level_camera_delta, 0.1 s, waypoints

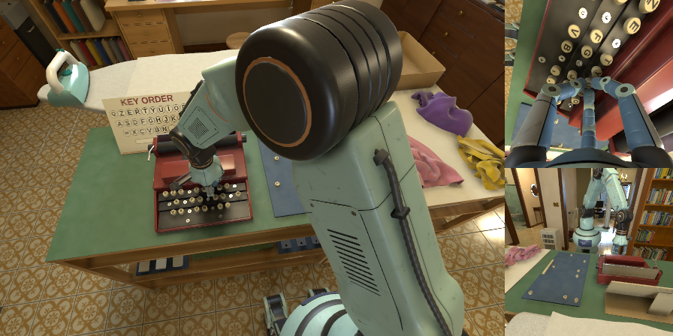R -129 616 348, -1 100 7, -19 -7 98, 8, tips 0 -12 147, 11 6 147, -10 6 147. Base. Head -8 56. Camera 1515, 0 83 56, 100 0 0

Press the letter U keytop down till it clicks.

R500502500500500500501t500499499i499500499m500501500 B499500500 E500499
